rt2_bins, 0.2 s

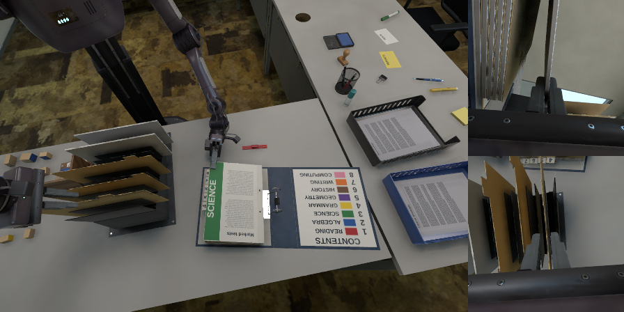R 639 -213 1120, -3 35 -94, 92 -36 -16, 13. L 608 145 820, 81 -58 1, 9 14 99, 4. Base. Camera 982 62 1616, -41 20 -89, 52 85 -5

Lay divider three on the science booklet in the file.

0 127 129 122 128 128 128 225 128 128 128 127 127 130 153 128 128 128
